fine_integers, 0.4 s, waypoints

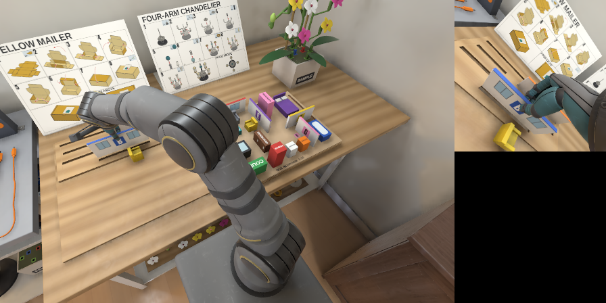R 567 215 96, 0 0 -100, 100 0 0, 4, tips 13 29 105, 18 46 106, 3 46 106. Base. Camera 5 124 613, 53 -29 -80, -48 -88 0
56659,21457,9552,22228,22155,11,447,1310,2903,10469,1792,4611,10596,315,4608,10557,0,0,0

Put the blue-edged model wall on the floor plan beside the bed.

56991,17867,17552,22228,22141,-86,0,1282,3452,10273,1760,4234,10476,345,4395,10528,1,-11,1
